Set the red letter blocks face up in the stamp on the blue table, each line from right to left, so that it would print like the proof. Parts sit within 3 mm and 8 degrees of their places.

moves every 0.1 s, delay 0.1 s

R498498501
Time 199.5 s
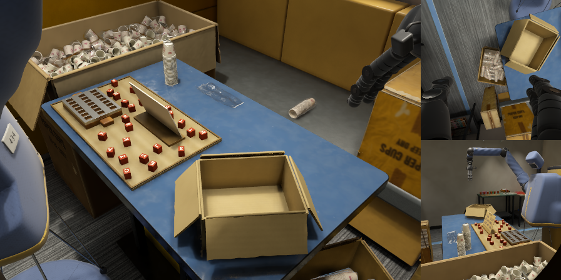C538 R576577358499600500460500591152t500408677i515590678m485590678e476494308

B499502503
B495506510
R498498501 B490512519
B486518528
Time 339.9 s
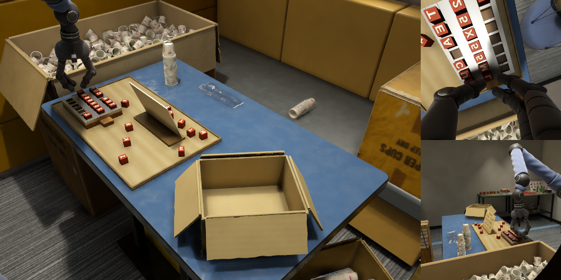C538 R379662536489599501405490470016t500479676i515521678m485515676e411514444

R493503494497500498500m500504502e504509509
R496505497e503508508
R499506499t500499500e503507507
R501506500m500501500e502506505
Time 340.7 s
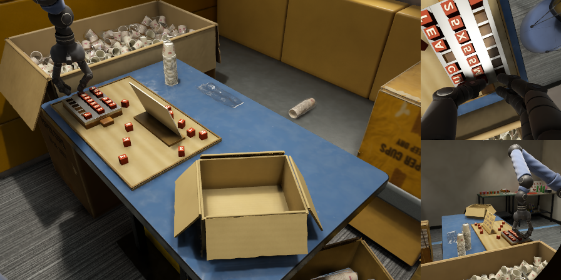C538 R377665535493600498405493470020t500479675i515522678m485522678e412517448

Rt500495502
R499502499t500496502
R499498499t500499501i500497499m500497499
R499493499500499500500t500503499i500495498m500495498
R501492499500496500500t500507498i500492498m500492498
R505493499500492500500t500507498
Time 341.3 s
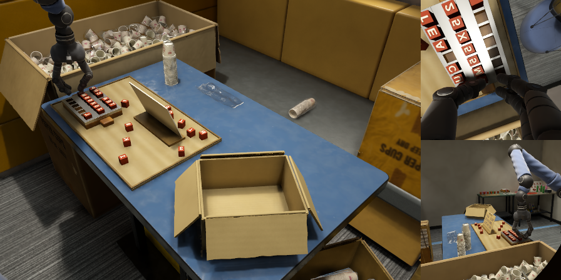C538 R377664535493600498405493470018t500479676i515520677m485520677e411517447

R514495500500485500500t500496502i500503502m500503502
R523496501500477499500t500494503i500505502m500505502e505505498
R531496503500472499500e510511498
R538498504500468500500
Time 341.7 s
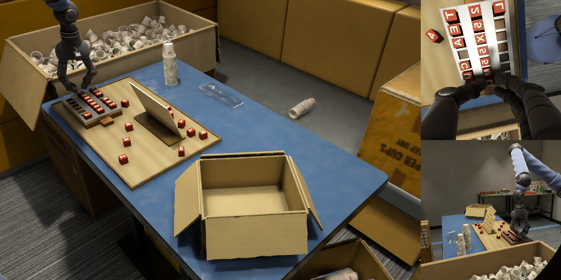C538 R383662535494600496414493449016t500480676i515518678m485518678e411516446

R543498506500466500500
R545498506500465499500
R545498505499465499500
R546498503499464500500
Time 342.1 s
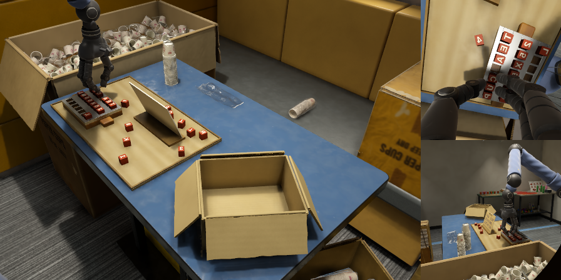C538 R402662537495600493449492414019t500479677i515520678m485520678e410515447

R547498501499464500500
R546498497499465500500
R544499494499466501500
R543500490498466501500e496502510
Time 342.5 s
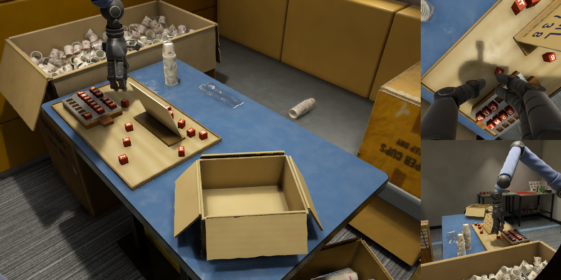C538 R423662537498599490501490401019t500479677i515520678m485520678e405512452

R542502485498465501500e509511501
R541504481498465501500e516516495
R540505477497465502500e518517492
R538505474497465502500e516516492
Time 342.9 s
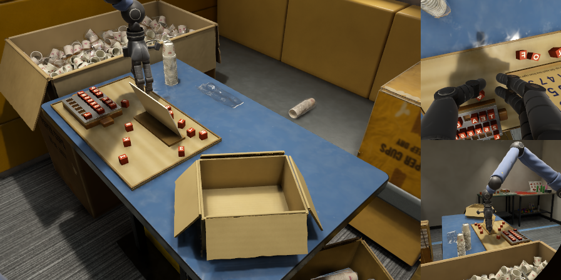C538 R442663531501599487551488414019t500479677i515520678m485520678e407514452

R536505471497465502500e514513491
R533505468496465502500e507506495
R528504471496468502500
R521502476497473502500
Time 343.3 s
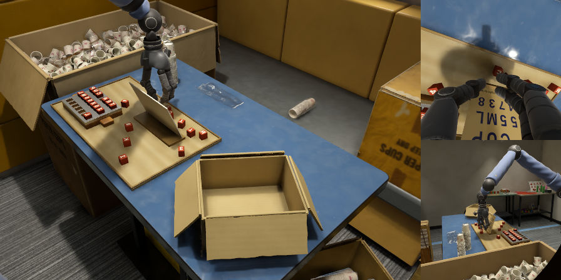C538 R458667518504599484587489453019t500479677i515520678m485520678e412517446

R514501482497480502500
R509500488498487501500
R504499494499494500500
hold
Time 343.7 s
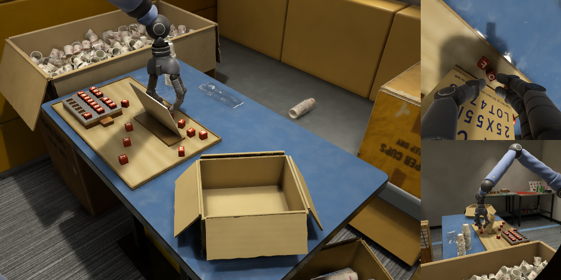C538 R465668510506598482598491483019t500479677i515520678m485520678e411515447

R499498499500500500500
hold
R499499499
R498503499
R497507500
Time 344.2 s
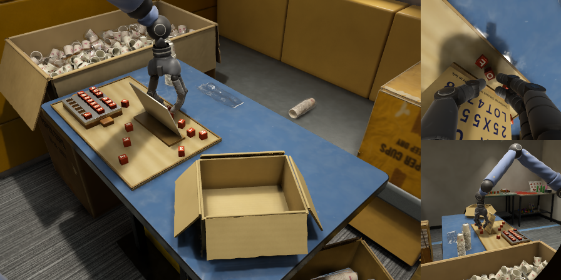C538 R466668509506598481598491484019t500479677i515520678m485520678e410515447

R498510500
R498510500t500503500i500498500m500498500
R498507499t500506500i500495500m500495500
R499503499
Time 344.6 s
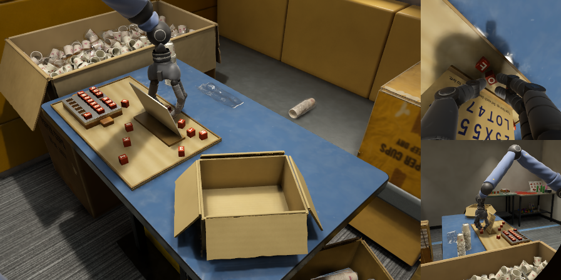C538 R465673510506598481598491484016t500480677i515519678m485519678e412518448

Rt500502500i500499500m500495500
Rt500503498i500498499m500499499
Rt500507497i500495498m500497498
Rt500510496i500492497m500495498
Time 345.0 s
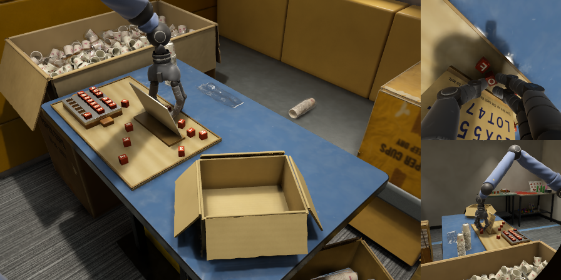C538 R465674510506598481598491484011t500483677i515518678m485514677e412518449

R499494499501503500500
R498489499501507499500i500491497m500497499
R496482502501514499500i500489496
R492476505501522499500
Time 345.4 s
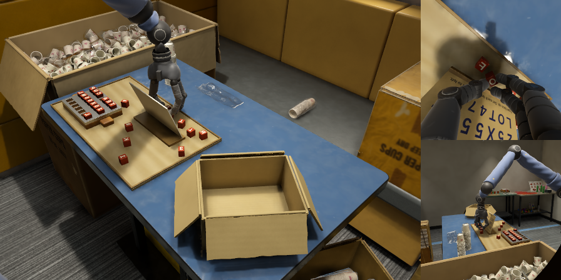C538 R465671510506598482597490476006t500485676i515519678m485510676e412518447

R486480513501529499500m500499500
R479490520501533499500
R472500529501535500500
R466504535500536500500
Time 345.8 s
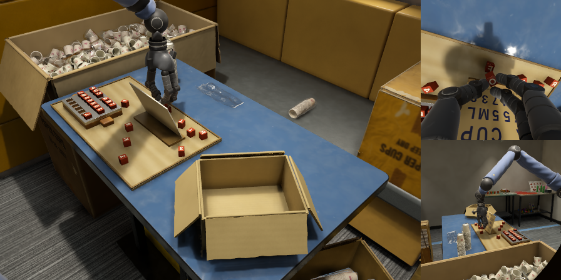C538 R458665517499598483577489437006t500485676i515518678m485509676e414518445

R463507536499536499500
R463509535499535499500
R467509529499531500500
R471509521499526500500e509524512
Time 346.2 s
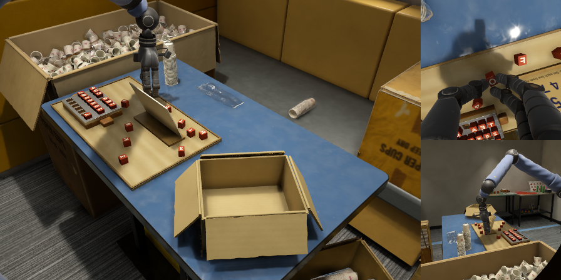C538 R443669533492598483534487407006t500485676i515518678m485509676e417527452

R479506512499519500500
R488503505500511501500
R494500502500505501500
hold
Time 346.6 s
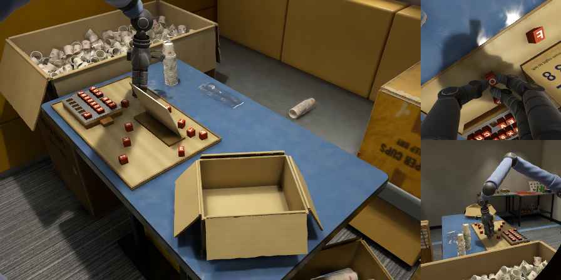C538 R436672538487598484510486402006t500485676i515518678m485509676e420533454

hold
R499498499
hold
R499500499501500500500
R499503499
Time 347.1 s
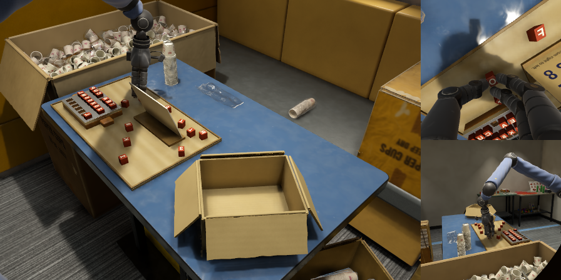C538 R435672538487598484509485402006t500485676i515518678m485509676e420534455

R499503499
Rt500506498i500490497
R498499499t500502499i500496499
Rt500499500i500501500
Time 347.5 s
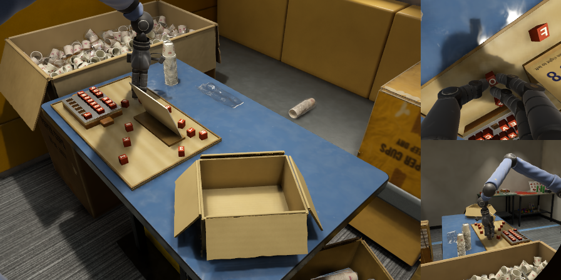C538 R435674538487598485509486401006t500485676i515518678m485509676e420535454

R499499499t500498500i500502500m500502500
Rt500497500i500503500m500504500
Ri500503500m500504500
Rt500498500
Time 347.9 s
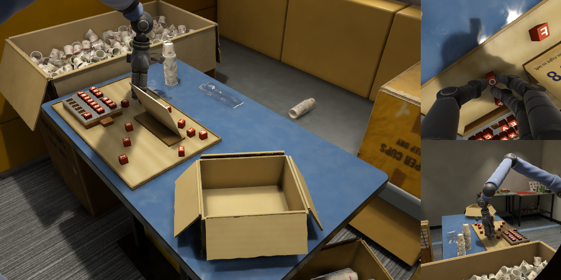C538 R435674538487598485509486401010t500483676i515521678m485510676e420535454

Rt500498500i500499500m500505501
Rt500498500i500498500m500506502
R499495499
R499491499m500504502
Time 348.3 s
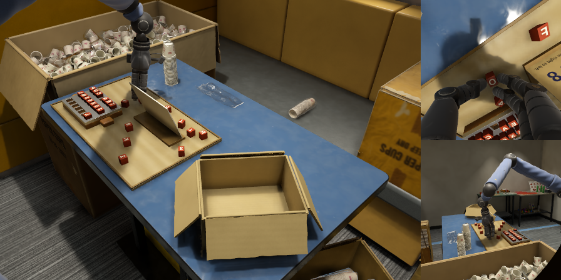C538 R435674538487598485509486401016t500480676i515521678m485516676e420535454

R499485500m500502501
R499481500
R499484499m500501500
hold
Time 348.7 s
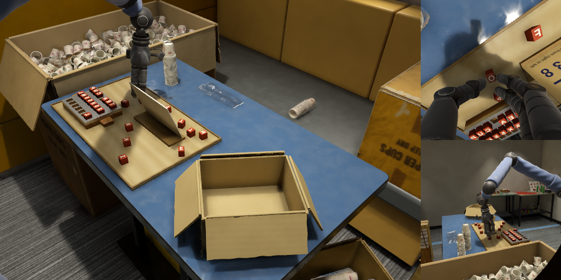C538 R435669538487598485509486401018t500479676i515520678m485519678e419532453

hold
hold
R499498499500503498500t500497501i500502500m500502500
R499498499501507497500
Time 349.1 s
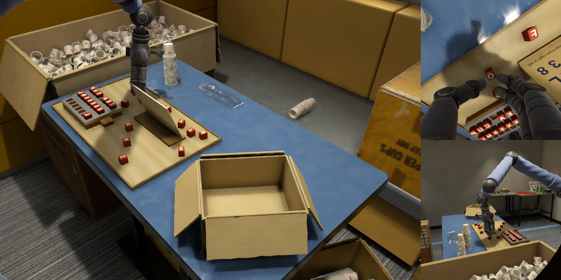C538 R435668538487598485509486401018t500479676i515520678m485520678e419531453

R499498499501513496500t500498500m500502500
R501498498502520495500
R503498498503526494500
R504498496504529493500
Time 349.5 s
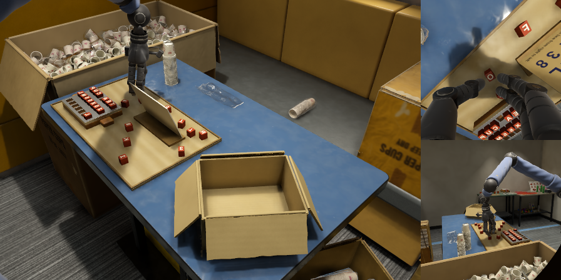C538 R436668538490599487494487401022t500477677i515522678m485522678e422533448

R504498496504528493500e516517478
R503497496504523495500
R502500497503516497500
R500500499502510498500
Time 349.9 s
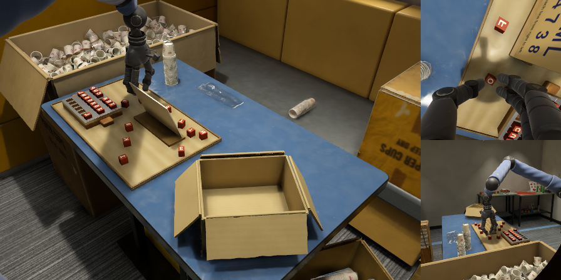C538 R438668537497600497450496413023t500477676i515522678m485522678e428538438

R499500499
R499499499500501500500
hold
hold
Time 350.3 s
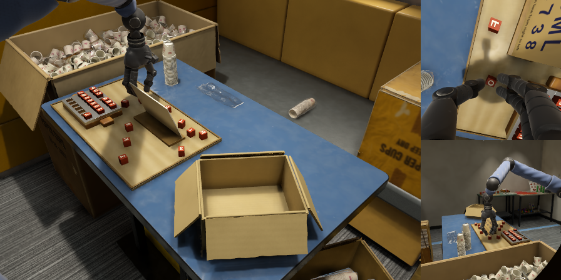C538 R438668537498600499442498418023t500477676i515522678m485522678e429540436

R499503499
R499508499
R499511498
R499509499t500504500i500495500m500495500
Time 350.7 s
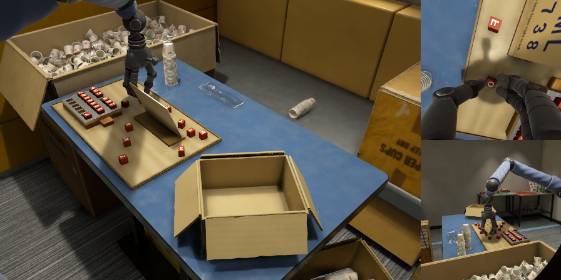C538 R439670537498600498443498418023t500477676i515522678m485522678e429541436

R499506499t500505500i500494500
R499502499i500494500m500495500
Rt500500501i500498500m500499500
Rt500503499i500498499m500496499
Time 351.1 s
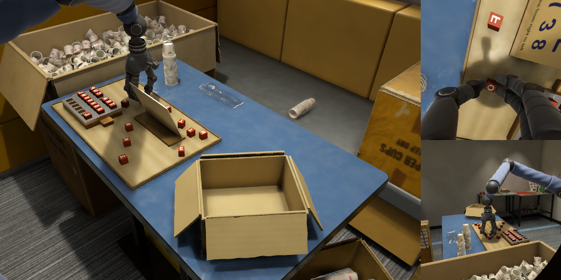C538 R439674537498600499443498418016t500480677i515517678m485519679e430542437

Rt500507497i500496498m500494498
Rt500510496i500494497m500492497
R498498499500503500500
R497496498500508499500m500491497
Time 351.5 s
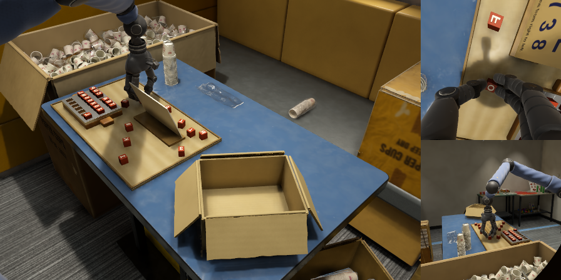C538 R439674537498600499443498418013t500481676i515514677m485519678e430542437

R494493496500516499500m500490497
R490490494500523499500i500499500
R485487491500529499500
R481484490500533499500
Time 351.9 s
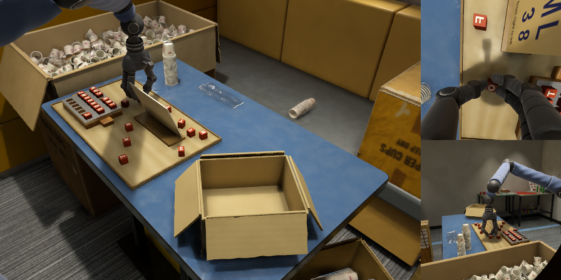C538 R436672535499600499426498433010t500482676i515510675m485520679e431543434

R478481488500535499500
R477481486500536499500
R477483486501535500500e501496487
R478486486501535500500e499492488
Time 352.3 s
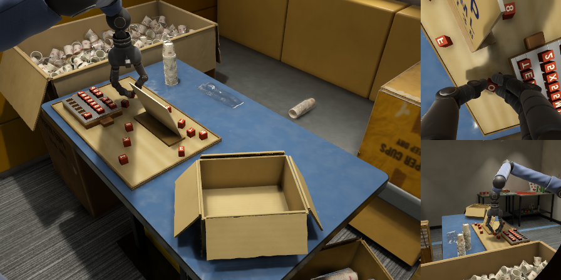C538 R428665531501600500402501479010t500482676i515510675m485520679e433544426

R478489485501536500500m500488496e496488490
R478492484501536500500e498493490
R478494485501535500500e503504490
R479497485501535500500e502502491
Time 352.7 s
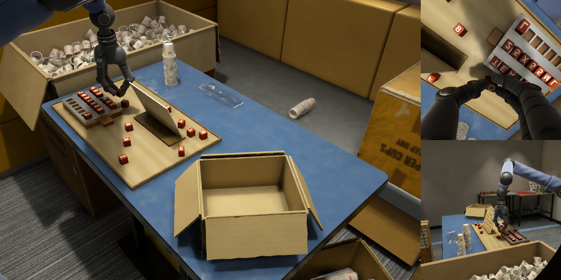C538 R419661526502600502403501526010t500482676i515510675m485520679e432540420

R479499484501535501500e498494492
R478498484501536501500
R478498484501536500500
R479499484502535500500e501501491
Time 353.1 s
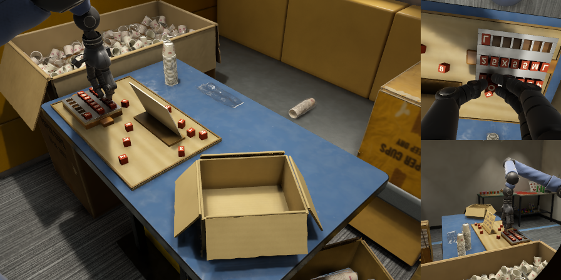C538 R409660518503600502435500576010t500482676i515510675m485520679e432539416

R479499484502535501500e497493491
R479498484502536501500e500498491
R479498484502536501500
R480499484502534501500
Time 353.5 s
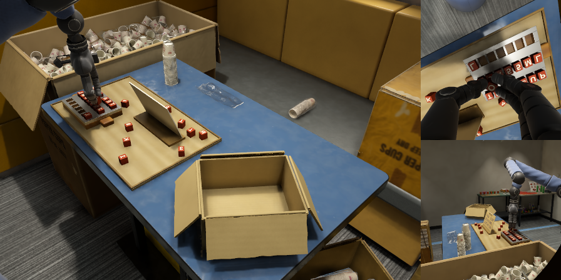C538 R400660512505600503483497599010t500482676i515510675m485520679e431537413

R483502486502530501500
R485504489502526501500
R489503492501519501500
R493502495501511500500
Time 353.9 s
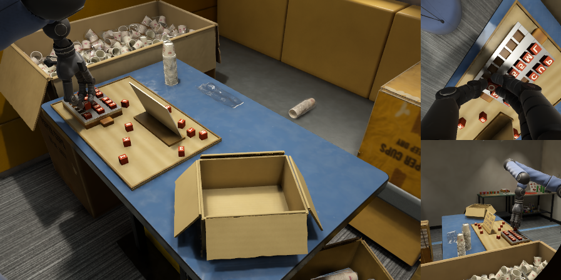C538 R393661506505600505529494595010t500482676i515510675m485520679e433540410

hold
R498499499500501500500
hold
hold
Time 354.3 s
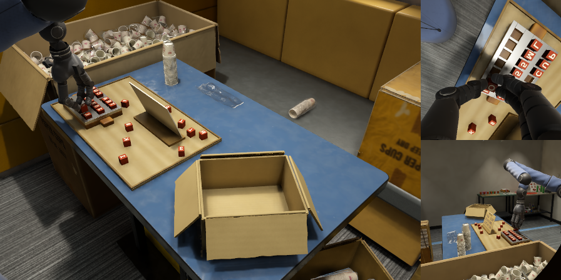C538 R391662505506600505539493592010t500482676i515510675m485520679e433540410

R499499499
R498501499
R498502499500501500500
R498503499
R499503500
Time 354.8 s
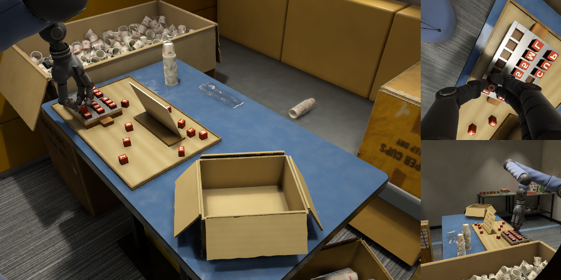C538 R391663505506600505539493592010t500482676i515510675m485520679e433541411

R499503500
R499503499
R499504499
R499504499
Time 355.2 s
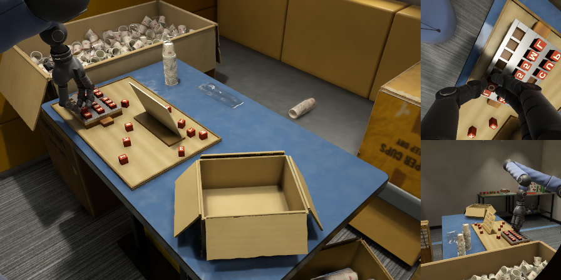C538 R391665505506600504540494592010t500482676i515510675m485520679e433541411

R499504499
R499503499
hold
R499500499
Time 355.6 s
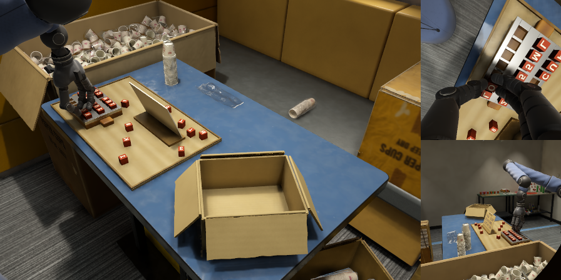C538 R391667505506600505540494592010t500482676i515510675m485520679e434542412

hold
Rt500506498
Rt500505499m500490497
R499499500t500502500m500497499
Rt500499500i500501500m500501500
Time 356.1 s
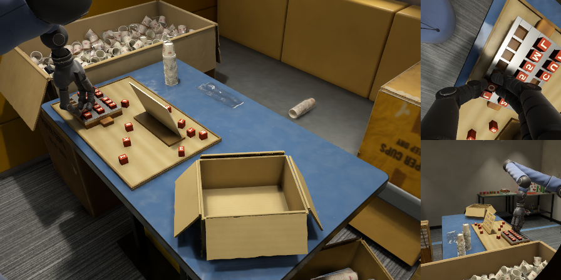C538 R391667505506600505540494592010t500482676i515510675m485520679e434542412

R500499500t500498499i500502500m500502500
R500498500
R499493500
R499489500i500501500
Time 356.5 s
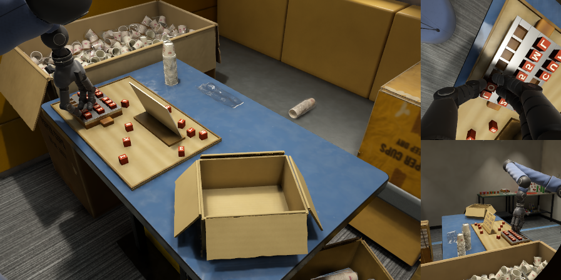C538 R391667505506600504540494592015t500480676i515512675m485522679e434542412

R500486501501500501500t500501500
R502487503t500498501i500506501m500501500
R505491507501500501500i500508502
R507495510501500501500t500497501i500508502
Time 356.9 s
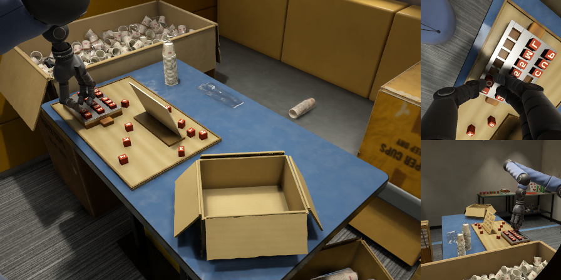C538 R392663506505600505540493592016t500480676i515513676m485522679e433542410

R506498509501500501500
R503501505501500501500i500503501m500500499
R501504502
R500506499
